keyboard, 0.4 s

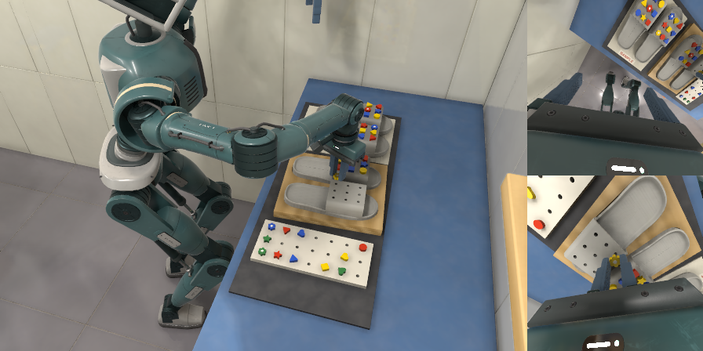R 185 852 871, -1 100 -1, -72 0 69, 18. L 134 588 1280, 0 100 0, 9 0 -100, 110. Base. Camera 971, -1 70 71, 100 1 0

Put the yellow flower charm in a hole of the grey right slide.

R> f10 w1 x5
